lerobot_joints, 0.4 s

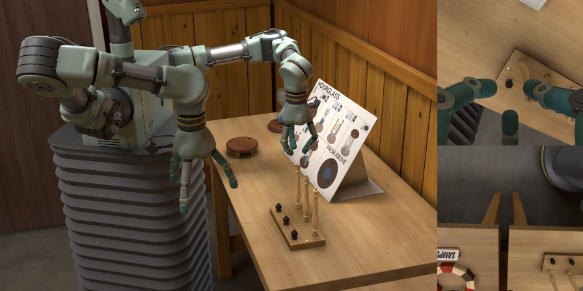R joints -11 129 12 119 -80 84 97, 361 -378 1118, 0 0 -100, 0 100 0, 142, tips 0 -82 147, 71 41 147, -71 41 147. L joints 97 28 -93 99 -119 108 35, 496 105 1004, 0 1 -100, 100 -3 0, 31, tips 0 24 146, 20 -12 146, -20 -12 146. Torso joints 381. Base. Camera 751 -1375 1710, -29 86 -42, 95 29 -6
{"right_j1.pos": -11.0, "right_j2.pos": 129.1, "right_j3.pos": 12.4, "right_j4.pos": 119.1, "right_j5.pos": -80.3, "right_j6.pos": 84.4, "right_j7.pos": 97.1, "right_grip.pos": 100, "right_thumb_x.pos": 0.0, "right_thumb_y.pos": -81.8, "right_thumb_z.pos": 146.7, "right_index_x.pos": 70.7, "right_index_y.pos": 40.8, "right_index_z.pos": 146.7, "right_middle_x.pos": -70.7, "right_middle_y.pos": 40.8, "right_middle_z.pos": 146.7, "left_j1.pos": 97.2, "left_j2.pos": 27.5, "left_j3.pos": -93.5, "left_j4.pos": 99.5, "left_j5.pos": -118.7, "left_j6.pos": 108.2, "left_j7.pos": 35.1, "left_grip.pos": 22, "left_thumb_x.pos": 0.0, "left_thumb_y.pos": 23.7, "left_thumb_z.pos": 146.5, "left_index_x.pos": 20.4, "left_index_y.pos": -11.9, "left_index_z.pos": 146.5, "left_middle_x.pos": -20.5, "left_middle_y.pos": -12.0, "left_middle_z.pos": 146.2, "t1.pos": 380.5, "forward.pos": 0.0, "left.pos": 0.0, "turn_left.pos": 0.0}

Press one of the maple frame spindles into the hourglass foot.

{"right_j1.pos": -10.9, "right_j2.pos": 129.2, "right_j3.pos": 12.4, "right_j4.pos": 119.2, "right_j5.pos": -80.3, "right_j6.pos": 84.4, "right_j7.pos": 97.3, "right_grip.pos": 100, "right_thumb_x.pos": 0.0, "right_thumb_y.pos": -81.8, "right_thumb_z.pos": 146.7, "right_index_x.pos": 70.7, "right_index_y.pos": 40.8, "right_index_z.pos": 146.8, "right_middle_x.pos": -70.7, "right_middle_y.pos": 40.8, "right_middle_z.pos": 146.8, "left_j1.pos": 95.1, "left_j2.pos": 22.2, "left_j3.pos": -93.1, "left_j4.pos": 95.0, "left_j5.pos": -119.7, "left_j6.pos": 107.0, "left_j7.pos": 38.3, "left_grip.pos": 22, "left_thumb_x.pos": 0.0, "left_thumb_y.pos": 24.0, "left_thumb_z.pos": 146.5, "left_index_x.pos": 20.6, "left_index_y.pos": -11.7, "left_index_z.pos": 146.0, "left_middle_x.pos": -20.6, "left_middle_y.pos": -12.1, "left_middle_z.pos": 146.1, "t1.pos": 380.5, "forward.pos": 0.0, "left.pos": 0.0, "turn_left.pos": 0.0}
